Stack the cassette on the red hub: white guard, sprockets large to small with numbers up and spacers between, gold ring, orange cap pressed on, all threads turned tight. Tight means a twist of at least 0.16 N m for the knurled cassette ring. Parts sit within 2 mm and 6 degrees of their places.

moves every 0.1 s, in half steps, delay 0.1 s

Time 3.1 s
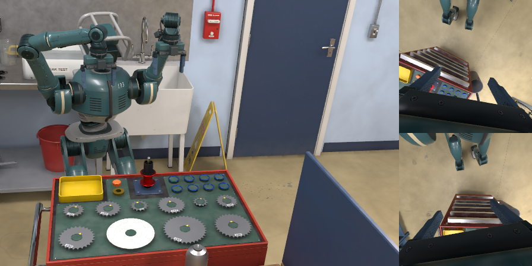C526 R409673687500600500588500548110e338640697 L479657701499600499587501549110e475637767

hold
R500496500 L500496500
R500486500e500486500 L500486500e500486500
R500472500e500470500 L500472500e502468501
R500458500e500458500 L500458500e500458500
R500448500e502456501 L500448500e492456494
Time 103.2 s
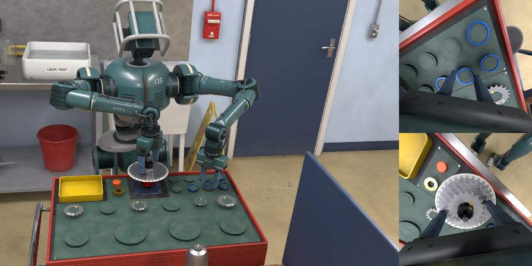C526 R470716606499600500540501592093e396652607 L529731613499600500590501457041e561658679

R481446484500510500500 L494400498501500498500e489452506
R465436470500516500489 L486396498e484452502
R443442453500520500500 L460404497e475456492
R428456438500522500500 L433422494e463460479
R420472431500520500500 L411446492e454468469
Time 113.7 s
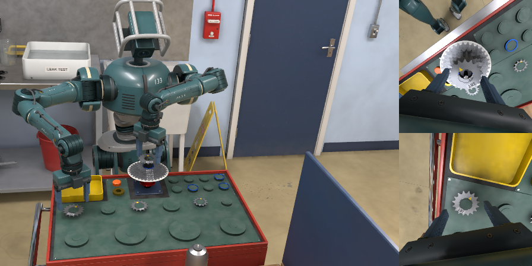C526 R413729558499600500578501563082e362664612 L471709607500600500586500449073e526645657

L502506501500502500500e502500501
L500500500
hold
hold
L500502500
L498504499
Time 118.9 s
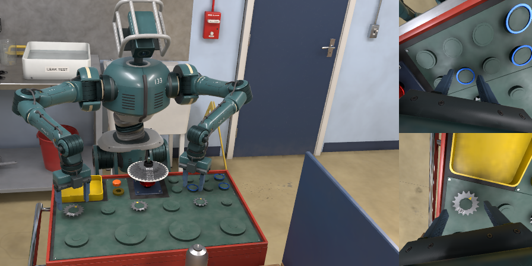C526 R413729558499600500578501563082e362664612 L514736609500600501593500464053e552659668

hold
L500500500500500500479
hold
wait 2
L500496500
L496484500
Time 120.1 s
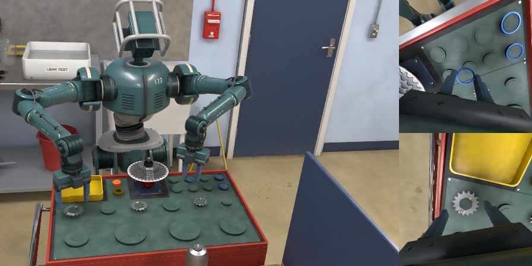C526 R413729558499600500578501563082e362664612 L509721608500600500593500464040e550650669

L442406498e463454491
L428416497e452460485
L411442496e441470476
L396466496e431480468
L391488497e428490464
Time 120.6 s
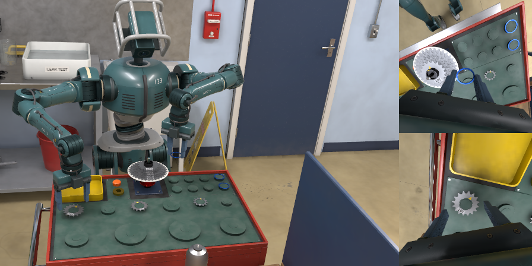C526 R413729558499600500578501563082e362664612 L490700608501600501593500464040e536641664

L398506497e429498467
L428530497
L464550498
L487550499
L497540501
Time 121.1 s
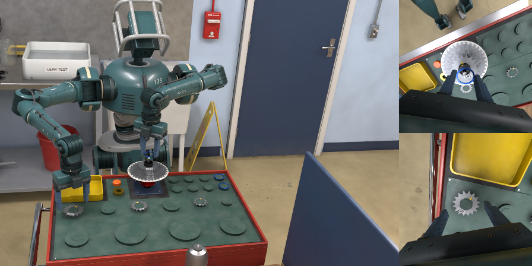C526 R413729558499600500578501563082e362664612 L472706607501600501593499464040e525644657

L500520500
L502508501
hold
hold
R500510500 L500502500
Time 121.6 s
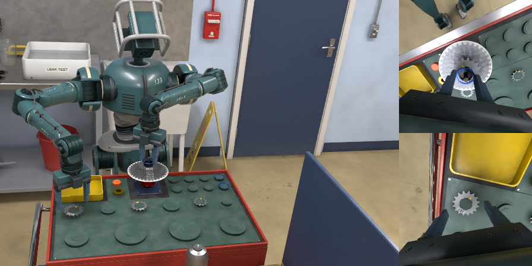C526 R413729558499600500578501563082e362664612 L472710607501600500593500464040e526645657

R500518500 L500504500
R499526502 L500506500
R502526501499498497500 L500506500
R500522500 L500504500
R500516500500500500500 L500504500
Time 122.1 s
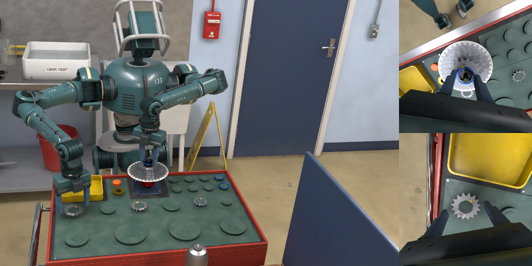C526 R413735558500600500577500564082e362667611 L472711607501600500593500464040e526646657

hold
L500504500
hold
hold
hold
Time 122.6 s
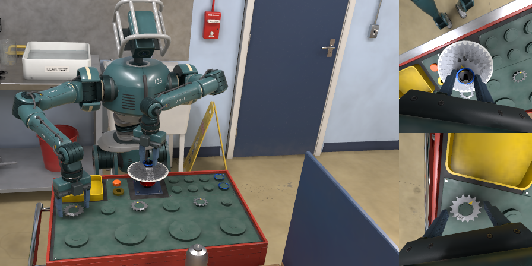C526 R413736558500600500577500563082e362667611 L471712607501600500593500464040e526646657

R500500500500500500476 L500508500
L501514498500500500511
L500512500
L500504500
hold
R500498500 L500500500
R503486503 L500486500
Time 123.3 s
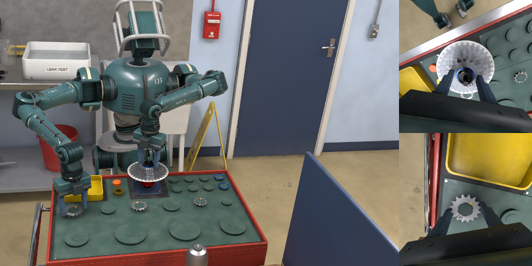C526 R413736558500600500577500563066e362667611 L472714607501600500593500464051e526647656

R508468507500498500490 L502468501e497480507
R519442516500494500500e500472504 L507444503e501470513
R529424525500492500500e503464503 L519432508e511468520
R539410531500492500500e507460503 L549442518500502500500e540472529
R541408536502492501500e512462503 L579466530500504500500e568482540
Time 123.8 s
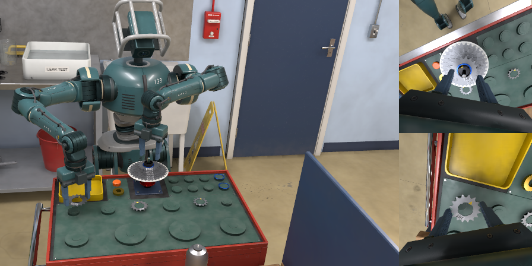C526 R418723562500600499575500566065e362660612 L474702608500600500593500464051e529640661

R549406539502490501500e517460500 L599484534500504500500e583492551
R552412543502488501500e523462501 L602496537500504500500e580500552
R558424549500486500500e529464499 L600500536e576502557
R565438557500486500500e534466496 L600500536501504498500e571506559
R575452565500484500500 L602498537501504498500e568510562
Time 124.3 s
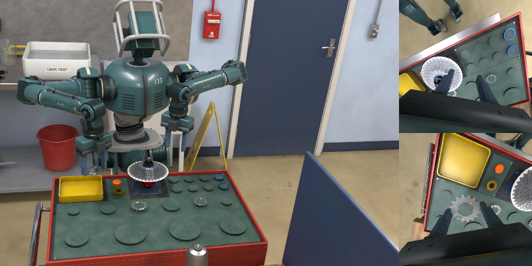C526 R432700574500600500567500574065e369650612 L500699617500600500592500461051e550640675

R582464568502484501500 L603500538502504501500e564514565
R582482568502484501500 L600506536502504501500e558518565
R584492571500484500500 L598514535501504498500e553522565
R585498571500484500500 L592532533e547528560
R585502573500484500500 L583550529501502498500e540534551
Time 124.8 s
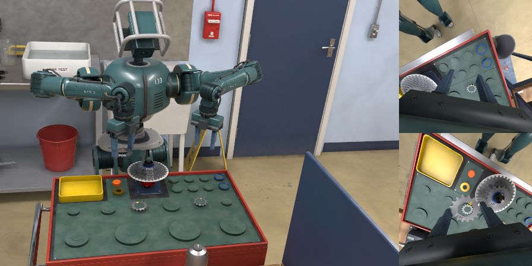C526 R454694592499600500556501583065e384644610 L526701627500600500591500458051e566645693

R581516567500484500500 L566574525500502500500e534540540
R569532558502486501500 L545588516500502500500e525542523
R541558536503492499500 L525590508e515538506
R516576513 L511584505e508532497
R500566500 L502560501
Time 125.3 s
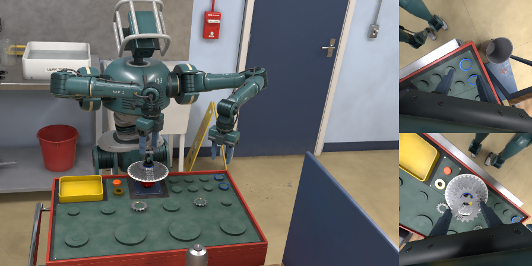C526 R470703606498600500546501589065e396647608 L539722632500600501590500456051e572656698

R498542499 L500538500
R500520500 L500520500
hold
hold
R498500499
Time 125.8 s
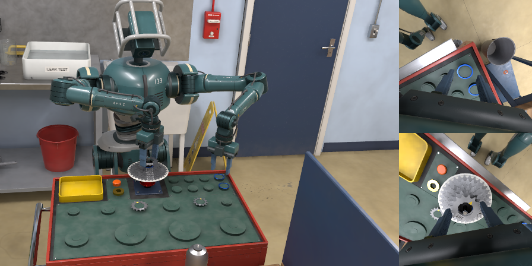C526 R470711606499600500546500589065e396649607 L540729632501600500590500456051e572658697

L500500500
R500502500 L498514499
R500504500 L498528499499500502500
R500504500 L498532499
R499504502 L500524500
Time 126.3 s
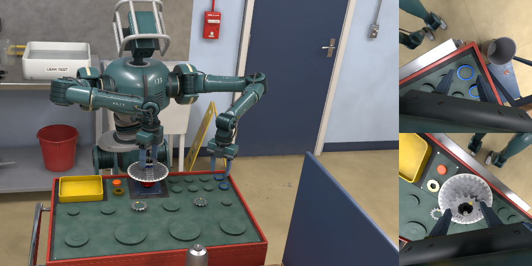C526 R470711606499600500546500589065e396650607 L539733632500600500590500456051e572660697

R501504503 L500514500
R501502503
R502502501
R501502498
R498502495
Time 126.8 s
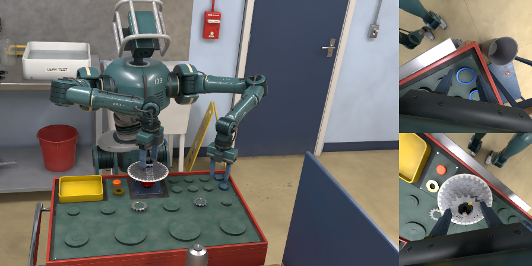C526 R470712606499600500546500589065e396650607 L539735632500600500590500456051e572661696

R496502494
R496502500
R497500503
R500500500
R503500499
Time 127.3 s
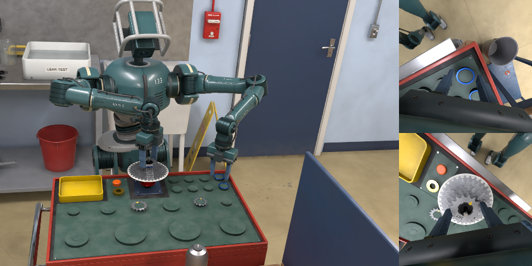C526 R470712606500600500546500589065e396650607 L539735632500600500590500456051e572661696

R502502501
R499504502
hold
hold
hold
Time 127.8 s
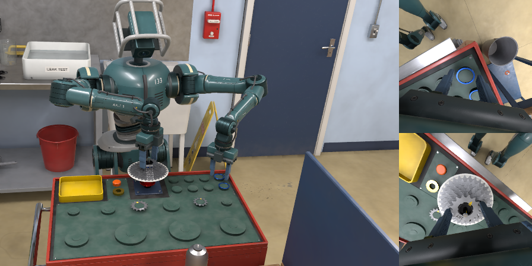C526 R470713606499600500546500589065e396650607 L539735632500600500590500456051e572661696

R500506500
R500510500500500500512 L500502500500500500481
R500508500
hold
hold
R500498500
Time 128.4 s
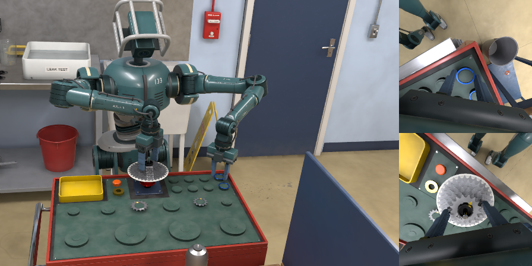C526 R470714606499600500546500589077e396651607 L539736632500600500590500456041e572661696

R498486499500504500500
R496468494500508500497 L500498500
R488448482500516500500 L500484500
R479436468500524500500e480470511 L500464500
R462444444500528500500e468476511 L499436502
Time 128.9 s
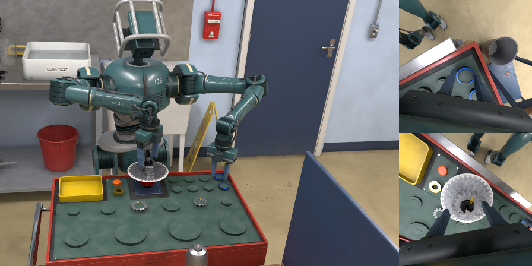C526 R468706604499600500554500584074e393647608 L539733632500600500590500456041e572659697

R451462424500528500500e463490506 L500414500e495462511
R443488412500528500500 L493398497e491456507
R443514412499526502500 L483394493e486456498
R450548426499520502500 L458408485e477458478
R462572439498516499500 L433426475e466460456
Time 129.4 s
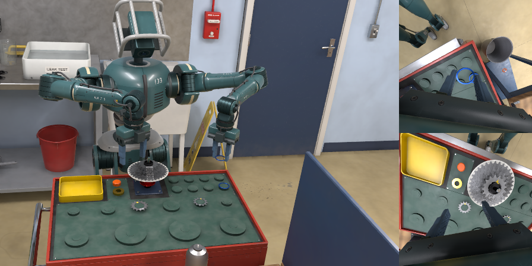C526 R455702583499600501573500568074e385649608 L537709631500600500590500456041e569649697

R475584462498510499500 L410450468e455462441
R485582479500506500500 L398468463e447468433
R495562491 L397484462e442476429
R499540497 L395492462500500500500e436482429
R500520500 L393500461e431486431
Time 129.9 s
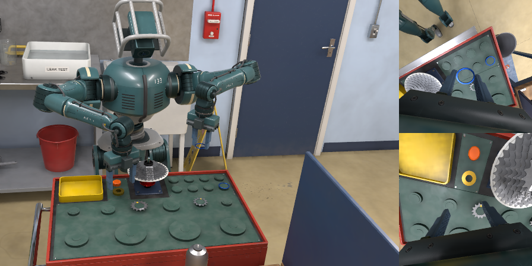C526 R450721576499600501577500563074e383657606 L512699622500600500590500456041e555641680

L391502460e426492433
L391502460e422496436
L395502462e418498441
L395504462e414502446
L404510465e417510453
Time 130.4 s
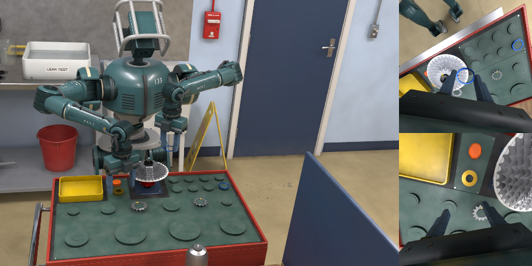C526 R450722576499600500577501563074e383657606 L484699611501600501590500456041e533640663

L432530477e443518466
L469548487e476522479
L491550494e496522488
L500540500e501518492
L502520501e503508497
